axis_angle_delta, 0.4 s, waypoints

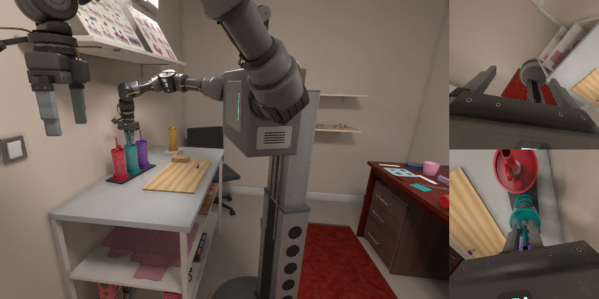R 597 -526 1044, 0 0 -100, 89 -46 0, 19. L 547 320 1300, 0 0 -100, 0 -100 0, 110. Base. Camera 350 805 1380, -22 -93 -28, -98 22 2

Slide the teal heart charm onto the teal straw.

right position: 0.1 0.0 -0.1; rotation: -0.48 0.81 -0.33 0.6; gripper: 3.2
left position: 0.0 0.0 0.0
base: 0.0 0.0 0.0
